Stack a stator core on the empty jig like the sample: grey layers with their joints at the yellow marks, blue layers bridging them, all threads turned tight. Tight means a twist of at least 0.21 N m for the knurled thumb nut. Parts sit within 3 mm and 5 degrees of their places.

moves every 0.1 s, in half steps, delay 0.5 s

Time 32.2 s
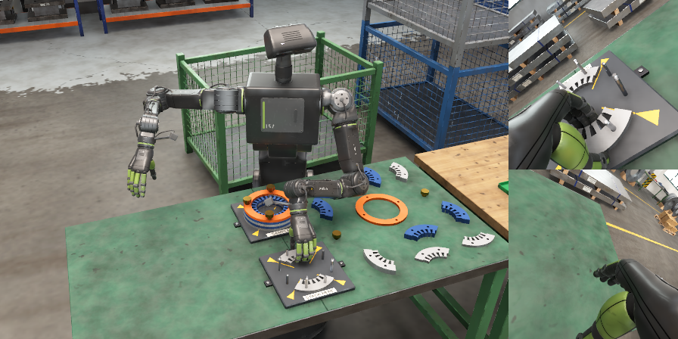C531 R403761646500600500476500403096t515488623i521606624m504606625r487607622l472604602e403720746 L538796591489599496468500595047t514487624i521424625m504425625r487420622l473429610e595770659

L503498503t500497500
L503492503t500497500m501500500
L504470501t500494500i500504500
L508446499500504500500t501486500i499508500m500505500e506482478
L523432498500512500500t500500499i500499500e525476477
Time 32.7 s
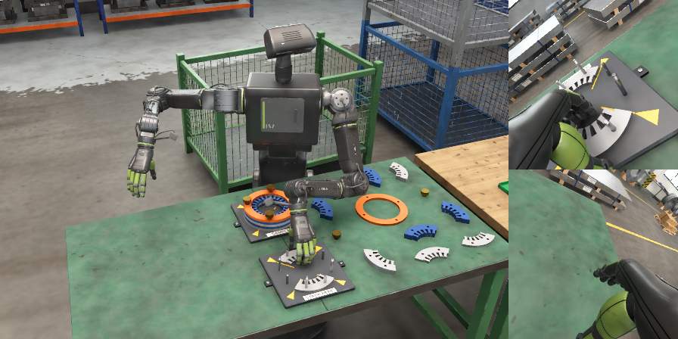C531 R403761646500600500476500403096t515488623i521606624m504606625r487607622l472604602e403720746 L538796591489599496468500595071t515496625i521413625m504408625r487412622l473412610e595770659

L542430497498520499500t500504500i500497500m500505500r500501500
L559448496500528497500i500496500m500503500l499498499
L569472496501534498500m500502500
L572490496500536500500l499497499
L572502496498534499500t500499500r500501500l500499499
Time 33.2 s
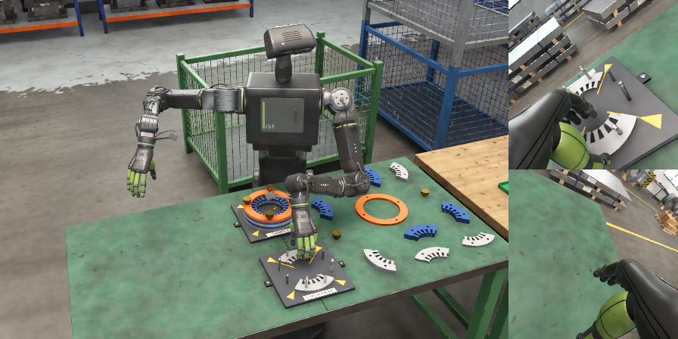C531 R403761646500600500476500403096t515488623i521606624m504606625r487607622l472604602e403720746 L540787591489599497472500596057t515486624i521418626m504411625r487412622l473412610e598767656

L571508495500534497500t500495500i500502500m500501500
L571508495501536498500t500501500i500499500m499500500l500500499
L573508495500536500500t500496500i500503500m500502500l499498499
L573508495500534500500t500499500i500501500m500501500r500501500
L572508496500534500500t500501500
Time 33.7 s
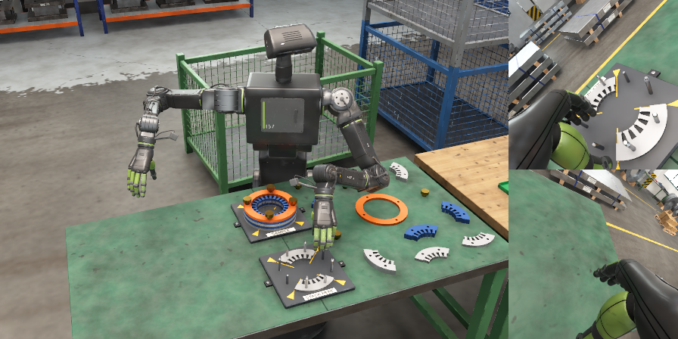C531 R403761646500600500476500403096t515488623i521606624m504606625r487607622l472604602e403720746 L558780590490600499503501600063t515492625i521414626m504414625r487413622l473413610e618762659

L573508495500536500500t500502500m500501500l499497499
L573508495501536498500
L571506495500534500500t500499500r500501500
L571506495500534500500t500495500i500503500m500501500
L572508496500536500500t500500499i501500500l499497498
